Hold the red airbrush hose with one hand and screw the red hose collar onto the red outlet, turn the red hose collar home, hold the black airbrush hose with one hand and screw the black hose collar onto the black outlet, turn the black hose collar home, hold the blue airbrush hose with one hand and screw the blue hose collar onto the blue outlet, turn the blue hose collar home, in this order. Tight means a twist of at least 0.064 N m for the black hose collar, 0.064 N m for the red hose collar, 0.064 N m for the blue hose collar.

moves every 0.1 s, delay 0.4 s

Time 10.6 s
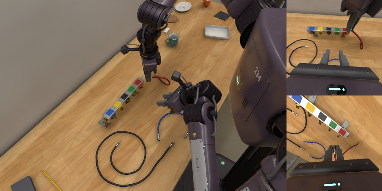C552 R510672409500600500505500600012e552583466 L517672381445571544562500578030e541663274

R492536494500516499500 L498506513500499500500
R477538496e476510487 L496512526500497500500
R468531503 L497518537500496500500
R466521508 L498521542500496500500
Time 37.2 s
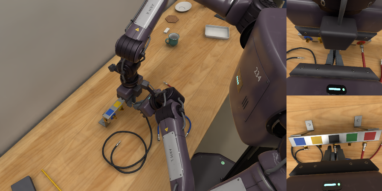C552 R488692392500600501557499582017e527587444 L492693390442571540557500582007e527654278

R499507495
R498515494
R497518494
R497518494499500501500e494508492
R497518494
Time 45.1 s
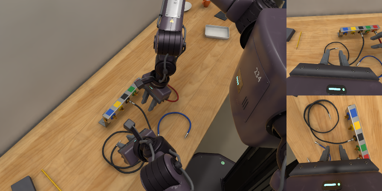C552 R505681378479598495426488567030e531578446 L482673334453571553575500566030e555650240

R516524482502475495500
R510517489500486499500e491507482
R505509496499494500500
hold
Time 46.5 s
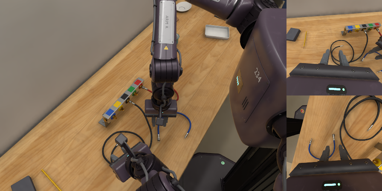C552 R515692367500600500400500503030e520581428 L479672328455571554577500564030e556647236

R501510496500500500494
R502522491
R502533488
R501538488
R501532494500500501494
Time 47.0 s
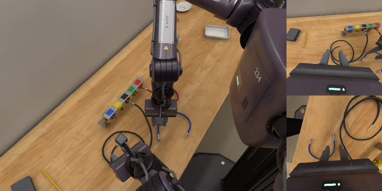C552 R515693367500600500400500503030e520582427 L479672328455571554577500564030e556647236

R501521499
R501511501
R502504500
hold
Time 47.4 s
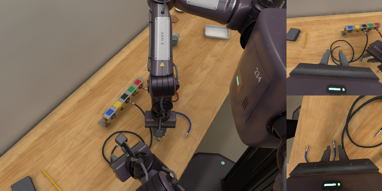C552 R515708362501600500400501503022e515593420 L479672328455571554577500564030e556647236

R501500501
R501500501500500500478
R501499501
hold
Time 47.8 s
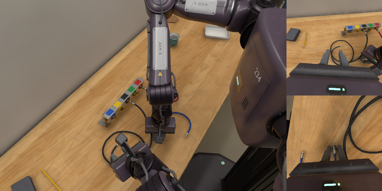C552 R516712362500600500400500503022e515595419 L479672328455571554577500564030e556647236

hold
hold
hold
hold
hold
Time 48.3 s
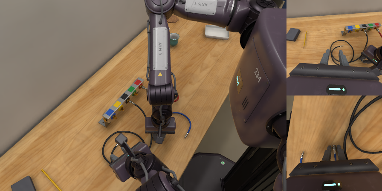C552 R516712362500600500400500503012e515595419 L479672328455571554577500564030e556647236

R501486501500505500500
R501472501500512500500
R500460501500519500500
R497455501500526500500e507477513
R491463502500533500500e506484510
R485476503500538500500e504494508
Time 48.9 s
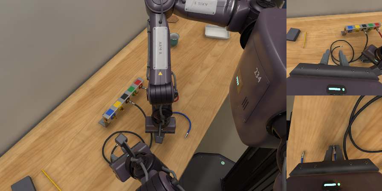C552 R515708362500600500400500508012e516592421 L479672328455571554577500564030e556647236

R479488503500540500500
R477495503500541500500
R477498503500541500500
R478498504500541500500
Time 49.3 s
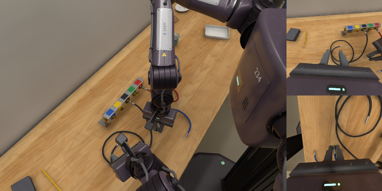C552 R513691362500600500413500550012e519585427 L480672328455571554577500564030e556647236

R478497504500541500500
R478497504500540501500 L502500503
R477498504500540501500e498505495 L504503515500497500500
R476500504500540500500e498496493 L506507530499492500500
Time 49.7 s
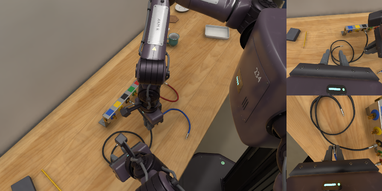C552 R502689363500600500460500592012e519589428 L479672328455571554577500564030e556647236

R470506509500537500500e497501491 L509511544499488500500
R466512514500531501500e497511495 L511513552500486500500
R474510514500519501500e498509497 L512515553500487500500
R484503510500507501500 L512515549500490501500
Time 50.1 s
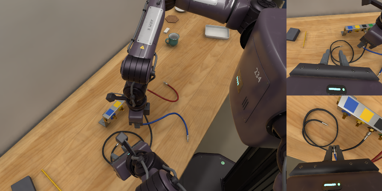C552 R492689365500600500521500598012e518590427 L480673333453571553574500567030e554651241

R493500505 L511513535500494501500
R498499502500500500500 L508510521
L505506511501499501500
L502504505
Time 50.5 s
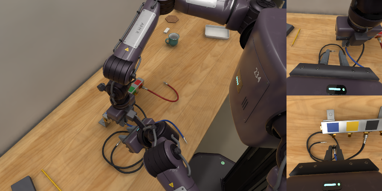C552 R479693370500600500556500583012e517593426 L485680355444571542560500580030e549661257

L501502502
hold
hold
R498499502 L495505505e499502507
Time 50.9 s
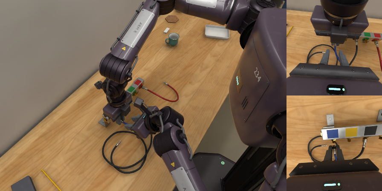C552 R477692371500600500557500582012e517593426 L488684363442571540557500582030e545659258

R496499504 L488510510e494502510
R496500505 L487511511e491499510
R496500504 L489511508500500500492e491498508
R498499502 L491509507
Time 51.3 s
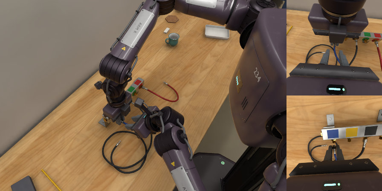C552 R477692371500600500557500582012e517593426 L487684364441570540557500582030e545660259

R499499501 L493508505
R499499501 L495506504
L498505503
L499503502
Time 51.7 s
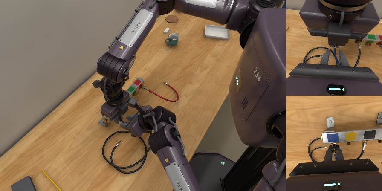C552 R475693373500600500557500582012e517593426 L481690368442571540557500582030e541659262

hold
hold
L501499500500500500478
hold
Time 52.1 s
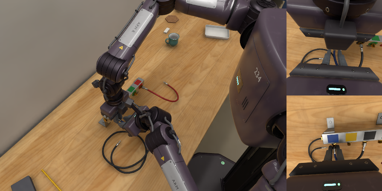C552 R475693373500600500557500582012e517593426 L479693370442571540557500582022e540659263

hold
hold
hold
hold
hold
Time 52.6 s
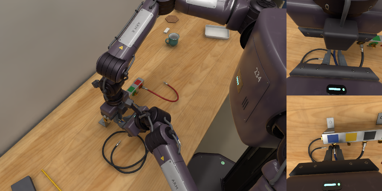C552 R475693373501600500557500582012e517593426 L479693370442571540557500582009e540659263

hold
R499499501500500501515
R499499500500500501505 L500500501
R497498495
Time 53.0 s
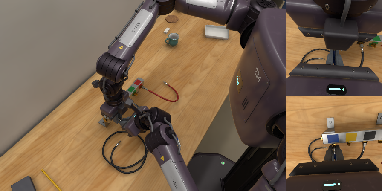C552 R475693373501600500557500582012e517593426 L479693370442571540557500582007e540659263

R494500489
R494510489
R496521491
R496527492
R497526494 L500500502
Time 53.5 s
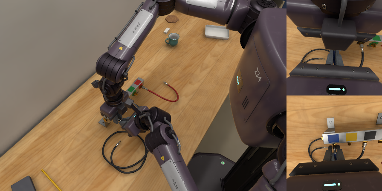C552 R474693372501600501557498582020e516594424 L479693370441571540556500583007e540659264

R504516503498500501507
R511503512
R511489513
R507477509
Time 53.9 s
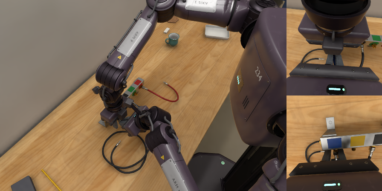C552 R474703372501600501557499582020e516600422 L479693370441571539556501583007e540659264

R506471508
R504473507 L499500499
R497483497501500500506
R491496487e493497476
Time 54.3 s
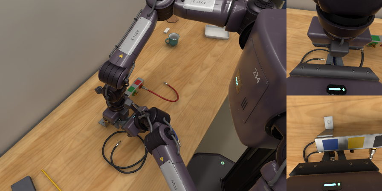C552 R476700374500600500557500582020e517597427 L479693370442570541557499582007e540659263

R491510486500500500515
R494521491
R495527492498500501497 L500500503
R496527494
